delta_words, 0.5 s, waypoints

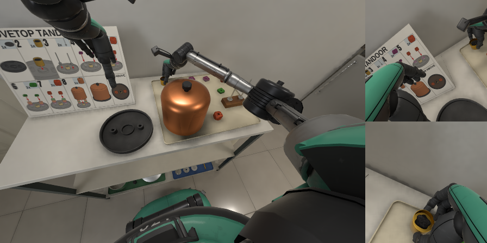R -75 410 568, -28 96 -7, -22 0 97, 24, tips 15 20 124, 15 74 125, 6 44 75, -10 40 66, -21 39 60. L -184 203 309, 0 100 0, 34 0 -94, 96, tips 15 12 123, 21 -106 124, 4 -106 125, -13 -107 122, -28 -104 102. Base. Camera 444, 5 81 58, 100 -6 0

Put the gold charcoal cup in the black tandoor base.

R right 1 up 12 close 18t501511498i501489498m500500496r500500497l501500497 L left 8 up 5 near 9 tipaway 1 B500500500
